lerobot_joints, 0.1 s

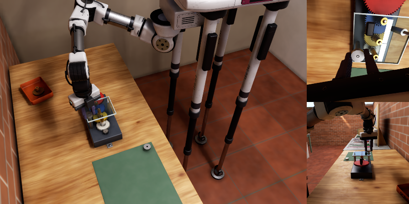R joints 29 109 -91 114 107 -81 150, 628 220 981, 0 0 -100, -91 -41 0, 28. Torso joints 653. Base. Camera 592 1016 1850, -20 -66 -73, -96 28 1
{"j1.pos": 28.6, "j2.pos": 108.5, "j3.pos": -91.2, "j4.pos": 113.9, "j5.pos": 106.7, "j6.pos": -81.5, "j7.pos": 149.8, "grip.pos": 25, "t1.pos": 653.0, "forward.pos": 0.0, "left.pos": 0.0, "turn_left.pos": 0.0}

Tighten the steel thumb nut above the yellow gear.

{"j1.pos": 28.6, "j2.pos": 108.5, "j3.pos": -91.3, "j4.pos": 113.8, "j5.pos": 106.6, "j6.pos": -81.4, "j7.pos": 150.6, "grip.pos": 37, "t1.pos": 652.9, "forward.pos": 0.1, "left.pos": 0.0, "turn_left.pos": 0.0}
